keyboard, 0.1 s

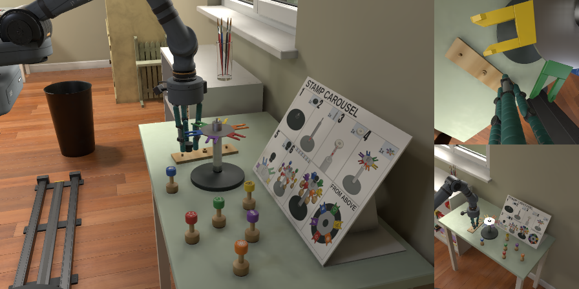R -89 513 1113, 1 100 0, 29 0 -96, 28. Camera 570, 0 42 91, 100 1 0

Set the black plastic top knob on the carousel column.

> d1 r21 s2 q7 x28
